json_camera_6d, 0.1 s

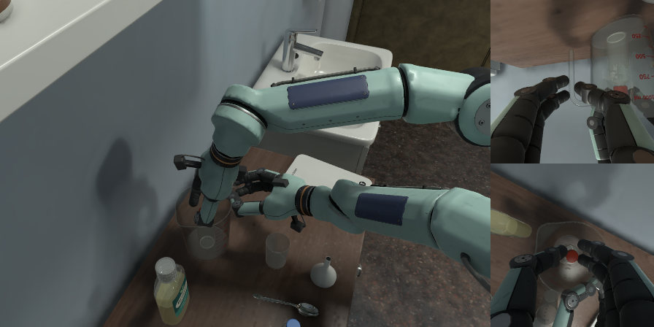R -94 95 813, -33 62 72, -2 -76 65, 17, tips 0 -20 177, 15 19 178, -15 21 178. L -18 64 878, -75 -5 66, -56 58 -59, 7, tips 0 15 177, 15 -14 178, -15 -15 179. Camera 774, 1 -71 -71
{"right": {"position": [-0.094, 0.095, 0.813], "rotation": [-0.945, -0.195, -0.262, -0.021, -0.764, 0.645], "gripper": 0.017, "thumb": [0.000, -0.020, 0.177], "index": [0.015, 0.019, 0.178], "middle": [-0.015, 0.021, 0.178]}, "left": {"position": [-0.018, 0.064, 0.878], "rotation": [0.357, 0.812, 0.463, -0.556, 0.582, -0.593], "gripper": 0.007, "thumb": [0.000, 0.015, 0.177], "index": [0.015, -0.014, 0.178], "middle": [-0.015, -0.015, 0.179]}}

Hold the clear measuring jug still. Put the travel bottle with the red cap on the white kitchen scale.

{"right": {"position": [-0.094, 0.095, 0.813], "rotation": [-0.945, -0.195, -0.262, -0.021, -0.763, 0.646], "gripper": 0.018, "thumb": [0.000, -0.022, 0.177], "index": [0.015, 0.015, 0.179], "middle": [-0.015, 0.021, 0.179]}, "left": {"position": [-0.018, 0.064, 0.878], "rotation": [0.359, 0.811, 0.462, -0.557, 0.583, -0.592], "gripper": 0.000, "thumb": [0.000, 0.014, 0.176], "index": [0.015, -0.008, 0.178], "middle": [-0.015, -0.015, 0.178]}}
